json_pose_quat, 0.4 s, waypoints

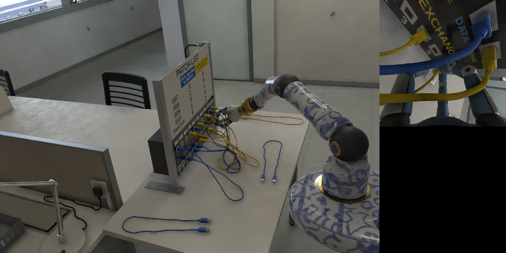R 676 -456 97, 85 -4 -52, 23 -87 43, 7, tips 0 -16 145, 2 0 139, -14 8 145. Base. Camera 69 1019 938, 41 -78 -47, -91 -40 -12
{"arm": {"position": [0.676, -0.456, 0.097], "rotation": [0.137, 0.848, 0.210, 0.468], "gripper": 0.007, "thumb": [0.000, -0.016, 0.145], "index": [0.002, 0.000, 0.139], "middle": [-0.014, 0.008, 0.145]}, "base": [0.000, 0.000, 0.000]}

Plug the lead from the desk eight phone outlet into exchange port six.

{"arm": {"position": [0.656, -0.456, 0.095], "rotation": [0.135, 0.837, 0.214, 0.486], "gripper": 0.006, "thumb": [0.000, -0.015, 0.144], "index": [0.003, 0.000, 0.139], "middle": [-0.013, 0.007, 0.145]}}
